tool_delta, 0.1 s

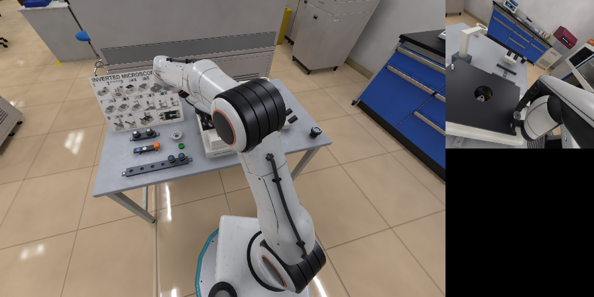R -56 545 558, 0 100 0, 100 0 -1, 10, tips 22 43 176, 23 85 178, 9 64 98, -14 59 88, -31 58 80. Base. Camera 1434, 0 80 60, 100 0 0

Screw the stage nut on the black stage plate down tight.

R500500500500500500506t500496500i500504499m500500499r500500500l500500500
